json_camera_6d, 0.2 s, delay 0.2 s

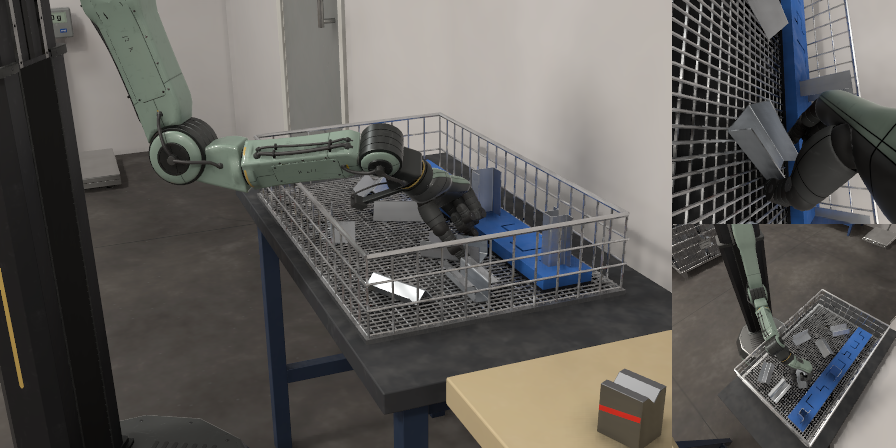R 234 40 1544, 53 85 7, 43 -34 83, 27, tips 19 24 148, 19 88 150, 8 52 85, -13 49 75. Base. Camera 644, -4 -93 -36
{"arm": {"position": [0.234, 0.040, 1.544], "rotation": [-0.730, 0.407, 0.549, 0.435, -0.344, 0.832], "gripper": 0.027, "thumb": [0.019, 0.024, 0.148], "index": [0.019, 0.088, 0.150], "middle": [0.008, 0.052, 0.085], "ring": [-0.013, 0.049, 0.075]}, "base": [0.000, 0.000, 0.000]}

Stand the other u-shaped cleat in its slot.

{"arm": {"position": [0.223, 0.012, 1.538], "rotation": [-0.753, 0.362, 0.549, 0.443, -0.338, 0.831], "gripper": 0.013, "thumb": [0.019, 0.028, 0.148], "index": [0.020, 0.083, 0.149], "middle": [0.008, 0.052, 0.082], "ring": [-0.013, 0.050, 0.073]}, "base": [0.000, 0.000, 0.000]}
